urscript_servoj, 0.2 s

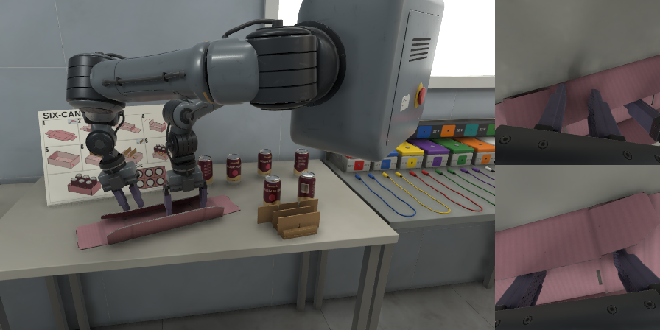R joints 79 -5 -106 69 -72 -4 12, 460 66 15, 0 0 -100, -46 -89 0, 94. L joints 84 21 -111 58 -68 24 -96, 563 175 37, -19 -21 -96, -68 -68 28, 32. Torso joints 579. Base. Camera -229 675 511, 56 -74 -36, -79 -61 2
servoj([1.3813, -0.0840, -1.8537, 1.1978, -1.2564, -0.0744, 0.2077]) # right
rq_move(1) # right
servoj([1.4673, 0.3716, -1.9354, 1.0111, -1.1896, 0.4166, -1.6728]) # left
rq_move(168) # left
set_torso([0.579])
set_base([0.000, 0.000, 0.0000])

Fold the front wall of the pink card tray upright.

servoj([1.3703, -0.0838, -1.8635, 1.1823, -1.2519, -0.0806, 0.2135]) # right
rq_move(0) # right
servoj([1.4812, 0.3210, -1.9585, 0.9450, -1.2188, 0.4523, -1.6979]) # left
set_torso([0.578])
set_base([0.000, 0.000, 0.0003])
